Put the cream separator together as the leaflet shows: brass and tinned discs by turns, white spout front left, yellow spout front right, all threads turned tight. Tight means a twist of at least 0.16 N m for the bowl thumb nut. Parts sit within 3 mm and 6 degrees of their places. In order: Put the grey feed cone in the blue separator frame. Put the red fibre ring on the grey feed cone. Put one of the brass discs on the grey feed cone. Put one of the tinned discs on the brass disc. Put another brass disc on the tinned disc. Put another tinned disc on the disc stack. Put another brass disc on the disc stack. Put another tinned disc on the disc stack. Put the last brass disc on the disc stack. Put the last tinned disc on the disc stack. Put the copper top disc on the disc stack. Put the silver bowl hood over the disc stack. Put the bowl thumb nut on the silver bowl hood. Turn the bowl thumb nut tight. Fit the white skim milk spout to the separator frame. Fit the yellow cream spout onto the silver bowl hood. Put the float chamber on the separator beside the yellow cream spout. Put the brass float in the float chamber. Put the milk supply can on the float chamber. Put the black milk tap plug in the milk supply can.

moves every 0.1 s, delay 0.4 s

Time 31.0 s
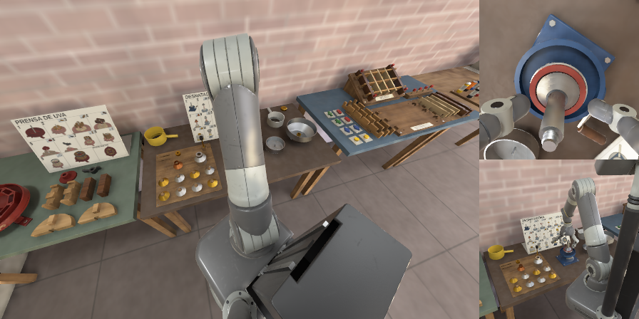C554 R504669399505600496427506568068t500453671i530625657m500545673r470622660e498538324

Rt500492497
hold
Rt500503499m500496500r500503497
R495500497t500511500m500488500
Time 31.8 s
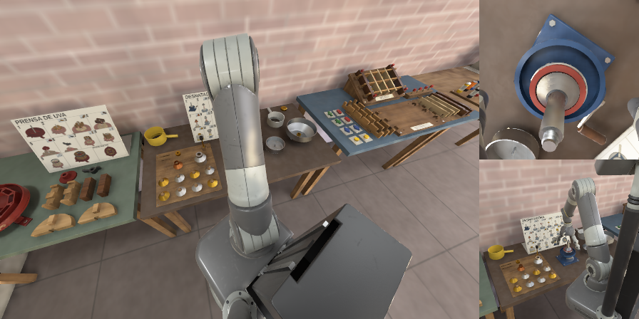C554 R504669398505600496427506568152t500410676i530625657m500588678r470621660e498538324

R453500479t500506500m500489500
R451499478501500501500t500506499m500489500
R450499477t500507499m500489500
R450500477501500502500t500508499m500489500
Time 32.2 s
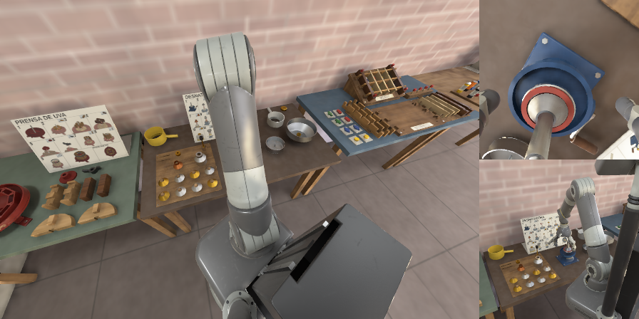C554 R492669393505600496427506568126t500423677i530625657m500572678r470621661e494536319

R450501478t500508500m500488500
R450501479t500509500m500488500
R450501478501500501500t500509500m500488500
R451502478501500502500t500509500m500495500
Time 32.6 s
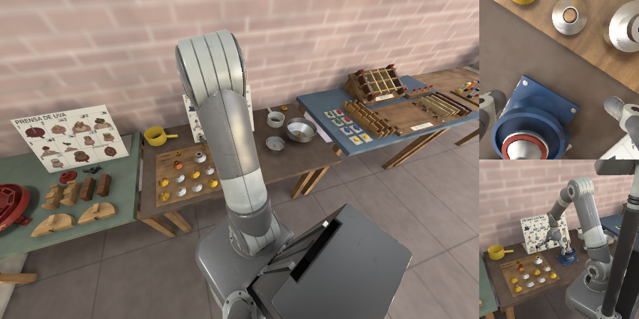C554 R468669382503600498427503569103t500431676i530625657m500558678r470621661e489534313

R451502478501500502500t500509500m500495500
R451504479501500502500t500509500
R450506478t500509500
R451507478501500502500t500501500
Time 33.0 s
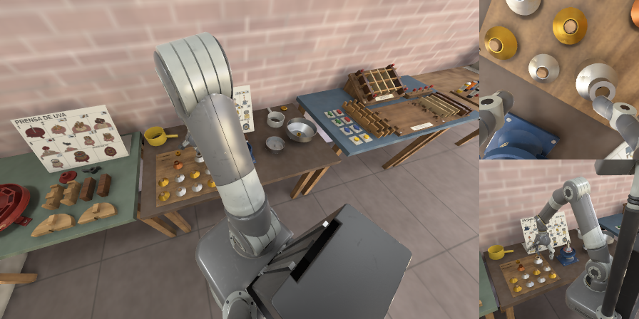C554 R448669374502600499428502569083t500439676i530625657m500546678r470621661e482535309

R451508478t500505499i500498501m500489498r500503498
R452511478501500502500t500503500i500500499m500499500r500504496
R453515479t500505500i500501499
R460518482t500505500
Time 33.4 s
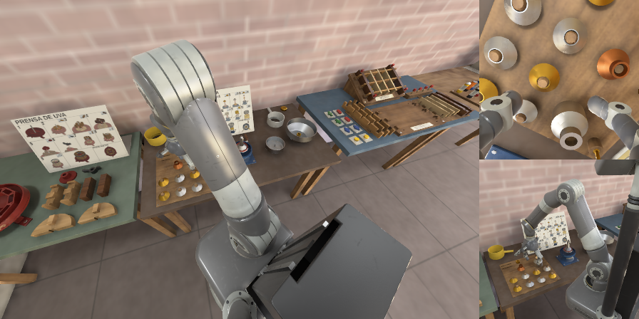C554 R426671364500600501428500569070t500449676i530625657m500543678r470621661e473537307

R468518486i500501500e476514497
R479515491t500503500
R488510495
R496505498
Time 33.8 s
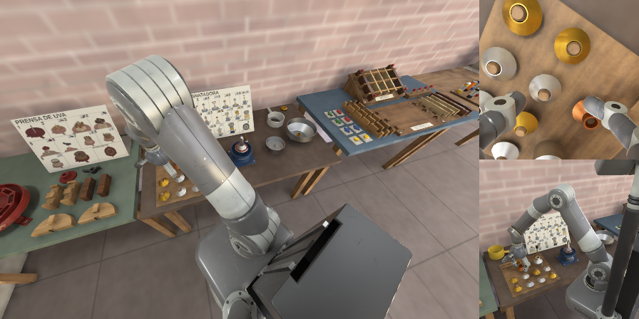C554 R405677355499600502428498569064t500452676i530625656m500540678r470624658e462543306

hold
hold
hold
R501503500
